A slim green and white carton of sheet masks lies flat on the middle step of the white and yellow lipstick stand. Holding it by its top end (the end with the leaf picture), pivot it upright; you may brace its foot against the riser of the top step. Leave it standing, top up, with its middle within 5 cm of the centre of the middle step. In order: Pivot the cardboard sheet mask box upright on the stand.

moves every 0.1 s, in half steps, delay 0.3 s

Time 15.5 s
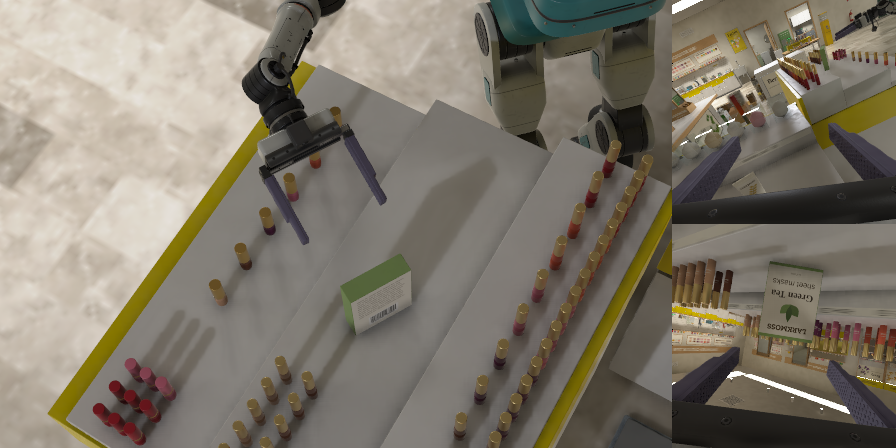C564 R480871432547521414588501548128e467885557 L696865534444527422426525562128e724916615

R501500502
hold
hold
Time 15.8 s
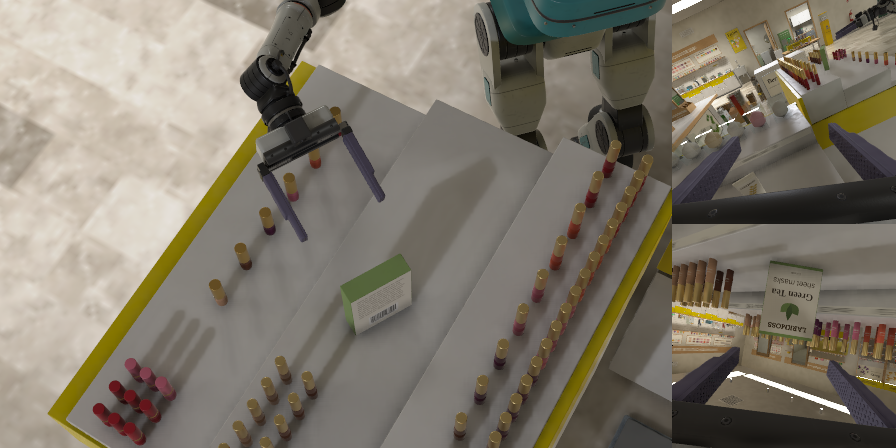C564 R480870432547521414587501548128e467885557 L696865534444527422426525562128e724916615

hold
hold
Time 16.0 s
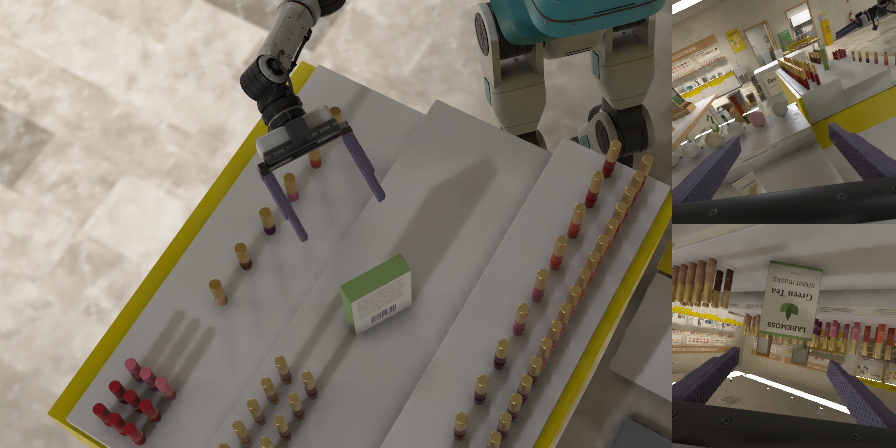C564 R480870432547521414587501549128e467885557 L696865534444527422426525562128e724916615

hold
hold
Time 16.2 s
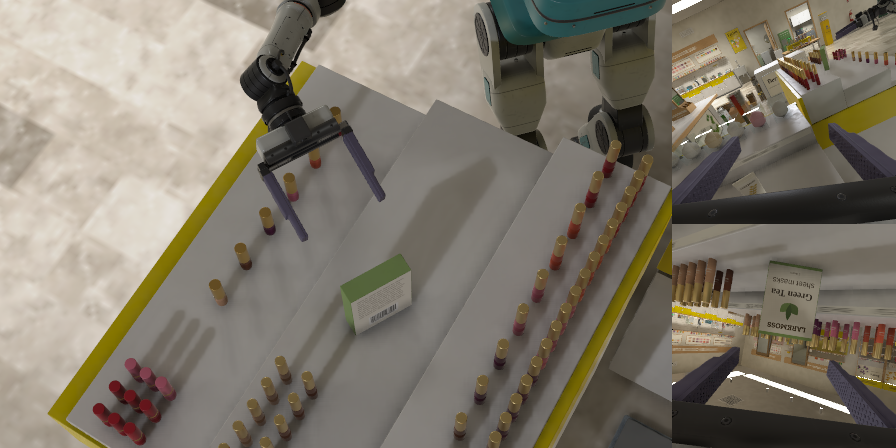C564 R480870432547521414587501549128e467885557 L696865534444527422426525562128e724916615

hold
hold
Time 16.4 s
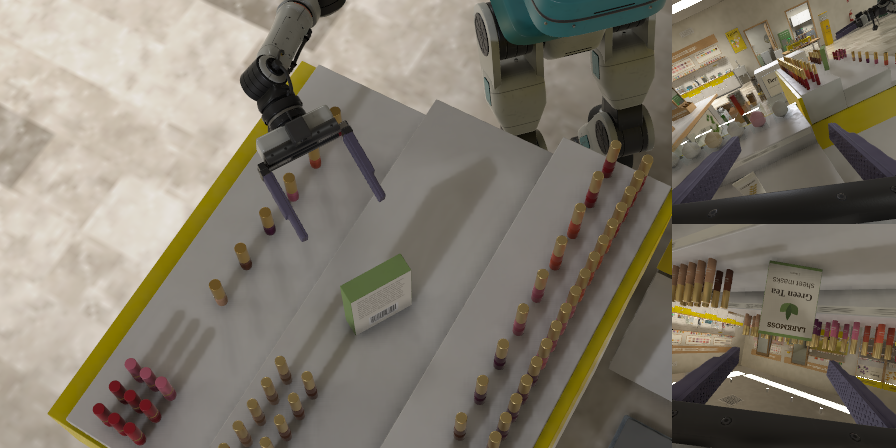C564 R480870432547521414587501549128e467885557 L696865534444527422426525562128e724916615

hold
hold
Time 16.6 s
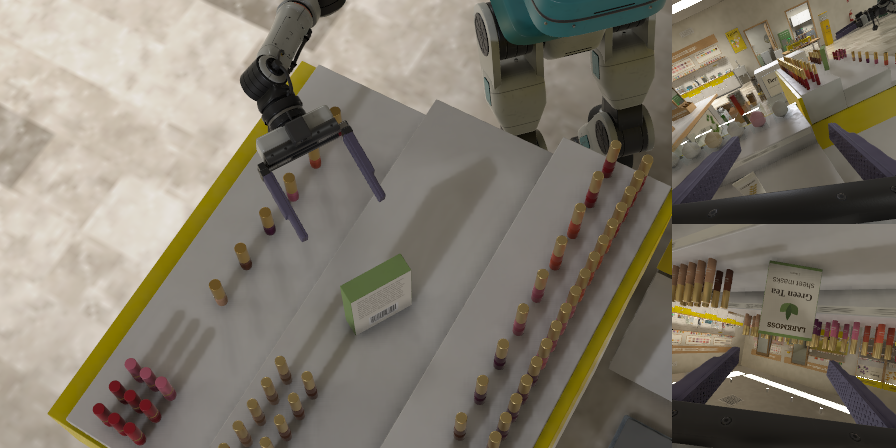C564 R480870432547521414587501549128e467885557 L696865534444527422426525562128e724916615

done
